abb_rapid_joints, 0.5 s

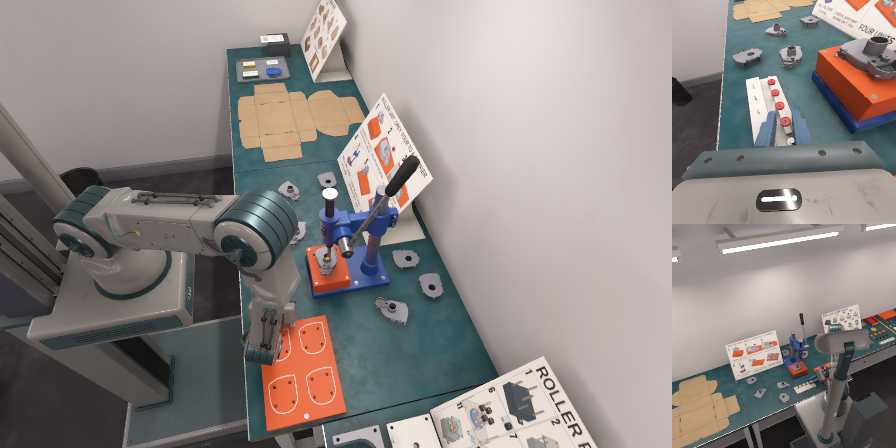R joints 31 64 -9 125 74 68 -11, 371 -29 29, 21 86 -46, 97 -24 -1, 22. Torso joints 599. Camera 397 -526 888, 16 62 -77, 98 -22 2
MoveAbsJ [30.5,64.3,-9.3,124.6,73.6,67.6,-11.4], vmax, fine, tool0;
g_MoveTo 21.9;
Set_torso [599.0];

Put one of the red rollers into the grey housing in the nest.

MoveAbsJ [30.5,64.3,-9.4,124.5,73.6,67.6,-11.3], vmax, fine, tool0;
g_MoveTo 0.0;
